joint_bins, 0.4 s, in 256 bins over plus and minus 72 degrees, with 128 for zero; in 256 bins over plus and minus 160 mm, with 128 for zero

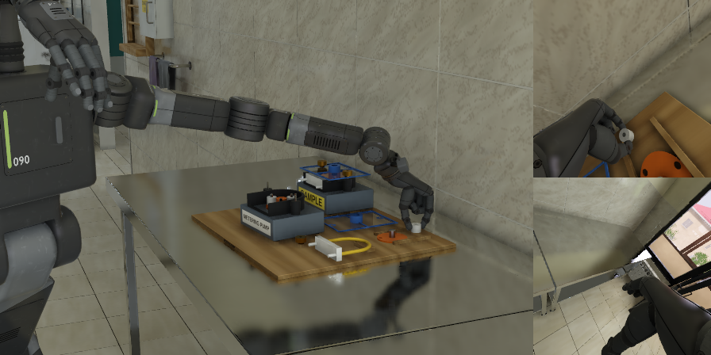R joints 113 42 -66 97 -99 105 -129, 463 -198 451, 0 0 -100, 100 0 0, 96, tips 15 -12 123, 21 106 124, 4 106 125, -13 107 122, -28 104 102. L joints 62 64 -68 34 64 -46 38, 461 766 29, 0 -1 -100, -51 -86 1, 10, tips 15 -29 124, 15 -64 126, 6 -43 74, -10 -40 66, -22 -39 60. Torso joints 360. Camera 1436 -937 616, -63 74 -23, 77 64 -2

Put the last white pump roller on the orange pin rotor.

128 128 128 129 128 128 128 255 128 128 128 128 128 128 128 128 128 128 128 128 128 128 128 134 139 122 146 127 121 135 0 129 117 125 130 138 125 128 128 124 128 128 125 129 127 125 129
